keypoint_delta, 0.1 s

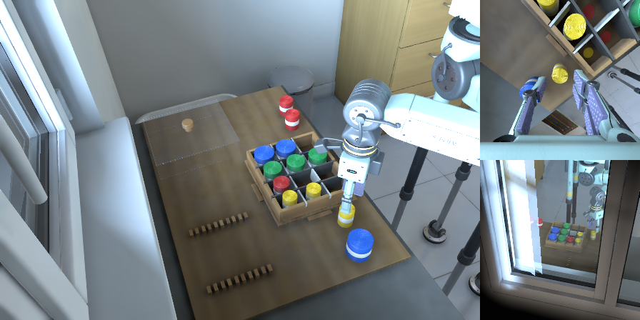R 189 678 555, 0 100 0, 43 0 90, 48. Base. Camera 781, -5 70 71, 100 7 0

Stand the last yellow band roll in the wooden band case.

R500520500500501500499501500 B500500500
